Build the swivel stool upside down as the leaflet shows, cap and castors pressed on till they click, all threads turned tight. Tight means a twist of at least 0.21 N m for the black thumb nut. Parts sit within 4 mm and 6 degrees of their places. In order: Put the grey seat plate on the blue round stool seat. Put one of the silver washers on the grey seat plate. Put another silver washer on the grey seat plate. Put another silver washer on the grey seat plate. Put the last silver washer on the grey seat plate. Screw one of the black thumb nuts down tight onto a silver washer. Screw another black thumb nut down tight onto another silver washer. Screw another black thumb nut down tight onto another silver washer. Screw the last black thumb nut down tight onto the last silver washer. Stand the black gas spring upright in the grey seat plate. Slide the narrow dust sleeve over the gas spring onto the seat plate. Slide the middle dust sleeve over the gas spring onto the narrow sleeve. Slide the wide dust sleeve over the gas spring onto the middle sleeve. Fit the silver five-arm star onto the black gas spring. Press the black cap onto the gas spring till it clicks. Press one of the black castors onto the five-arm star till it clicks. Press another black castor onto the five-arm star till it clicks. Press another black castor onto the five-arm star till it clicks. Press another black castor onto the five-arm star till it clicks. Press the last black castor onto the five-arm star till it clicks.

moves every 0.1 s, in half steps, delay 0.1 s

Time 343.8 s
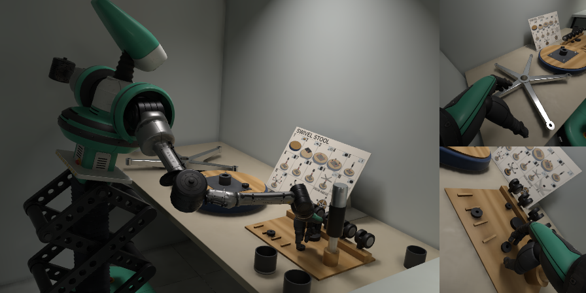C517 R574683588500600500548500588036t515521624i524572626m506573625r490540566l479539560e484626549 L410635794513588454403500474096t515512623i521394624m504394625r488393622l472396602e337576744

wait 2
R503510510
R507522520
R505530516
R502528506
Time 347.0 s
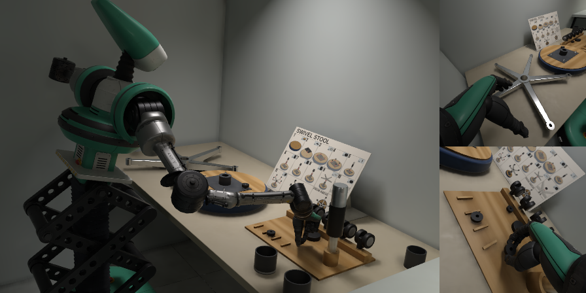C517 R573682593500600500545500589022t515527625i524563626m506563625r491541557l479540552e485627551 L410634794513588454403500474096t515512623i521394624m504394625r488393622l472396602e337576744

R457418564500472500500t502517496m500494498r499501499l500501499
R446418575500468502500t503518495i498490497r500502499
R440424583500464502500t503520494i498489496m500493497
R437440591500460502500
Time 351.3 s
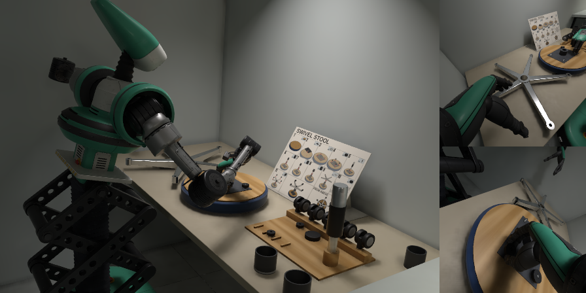C517 R513672674500600501432499573021t515527625i524563626m507563625r490543556l478542551e497637584 L409635794513588454403500474096t515512623i521394624m504394625r488393622l472396602e337576744

hold
Rm500494498
hold
Rt502518495i498489497
R502500498500512500500t503519494i498488496m500493497
R502500498500528500500
R502500500500538500500t502517496i498489497
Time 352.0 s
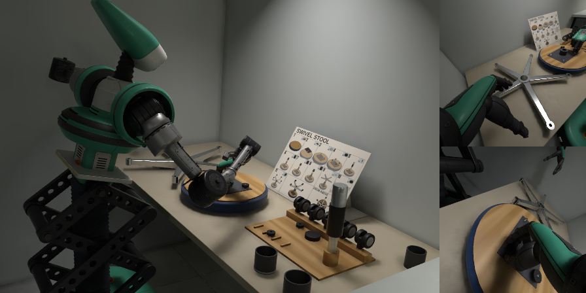C517 R513672674500600501434499575021t515527625i524564626m506563625r490543556l478542551e497638584 L410635794513588454403500474096t515512623i521394624m504394625r488393622l472396602e337576744

R500500500500540500500t502518495i498488496
R500500500500540500500t502516496
R500500500500542500500t502514496i498490497m500495498
R500500500500542500500
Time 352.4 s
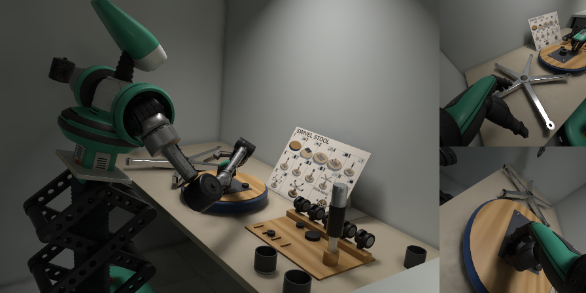C517 R513672674500600501457499590021t515527625i524563626m507563625r490543556l478542551e494639578 L409634794513588454403500474096t515512623i521394624m504394625r488393622l472396602e337576744

R502502500500540500500i498491497
R502502500500528500500t502514497
Rt502515496
R500500500t502517496i498490497m499494498
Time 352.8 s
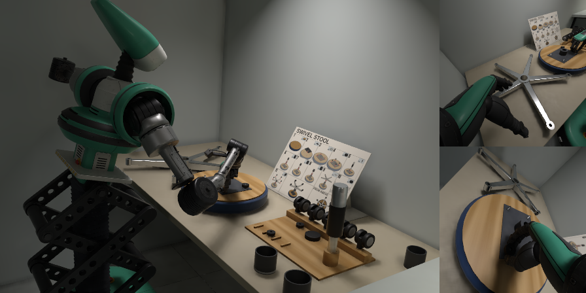C517 R513672674500600501483499599022t515527625i524563625m507563625r490543556l478542551e490640574 L409634794513588454403500474096t515512623i521394624m504394625r488393622l472396602e337576744

Rt502519495i498489497
Rt502518495i498490497
R500500498500498500500t501508498i499495499m500497499
R500500498500494500500t500499500i500500499m501500500
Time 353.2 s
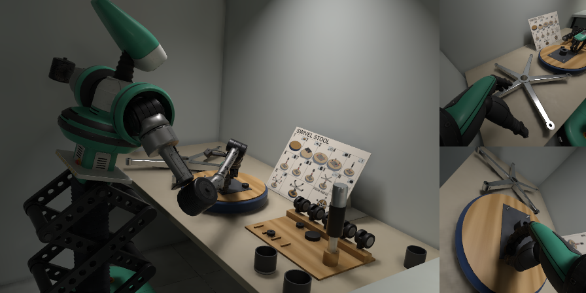C517 R513672674500600501484499599021t515527625i524564626m506563625r490543556l478542551e490640574 L410634794513588454403500474096t515512623i521394624m504394625r488393622l472396602e337576744

R500500498500492500500t500498500i500501500m501501500
R498502500500492500500t500498500i500501500m500502500
R488502503500490500500t500498500i500501500m500502500
R478500503500490500500t500496500i500503500m500504500
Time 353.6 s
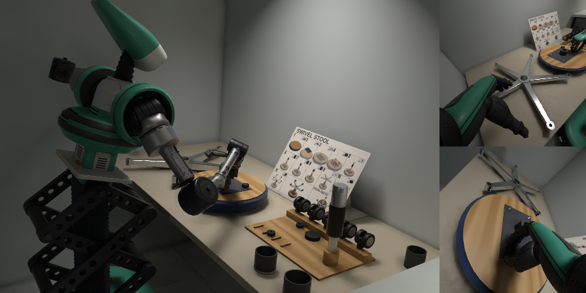C517 R513672674500600501479499598025t515525625i524566626m507565625r490543556l478542551e491640574 L410635794513588454403500474096t515512623i521394624m504394625r488393622l472396602e337576744

R480500491500490500500i500505500m500505500r500498504l500499504
R489500473500492500500r500499504l500499503
R511500475500492500500t500501500r500498507l501498506
R534498494500490500500l500500503
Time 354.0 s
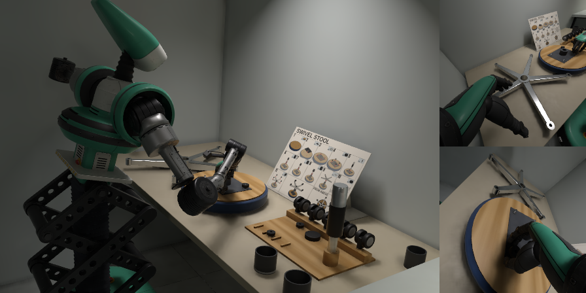C517 R509673672500600501473499596034t515521625i524570626m507570625r490542559l478541554e490639572 L410635795513588454403500474096t515512623i521394624m504394625r488393622l472396602e337576744

R547500510500490500500m499496499r500500503l500500503
R551500515500492500500m499494499r500500502l500500502
R527500523500492500500i498496499m499496499r500500502
R490500533500492500500i498494499m500499500
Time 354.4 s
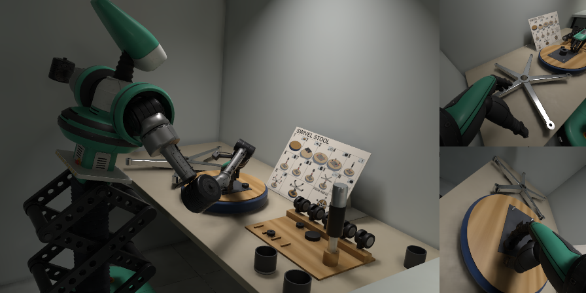C517 R517673673500600501466499594036t515522625i525576626m506571625r490541564l478540558e493638576 L409635795513588454403500474096t515512623i521394624m504394625r488393622l472396602e337576744

R465500524500492500500m500501500r500500501l501500501
R462498506500492498500
R465498490500492500500i500501500l500499501
R463500484500490502500
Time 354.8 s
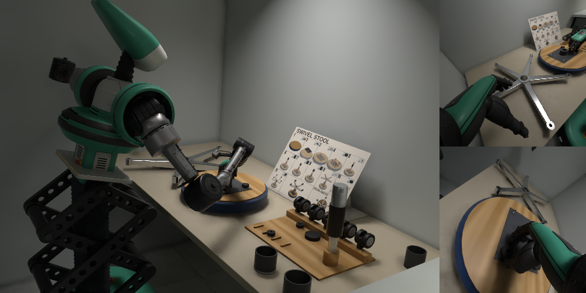C517 R513673677500600501460499592036t512520625i523570625m506571625r490541566l479540559e494639580 L410635794513588454403500474096t515512623i521394624m504394625r488393622l472396602e337576744

R479500473500490500500t505506499
R502498464500490500500t505507499
R527498475500492500500t501503500
R538500500500492500500t499500500
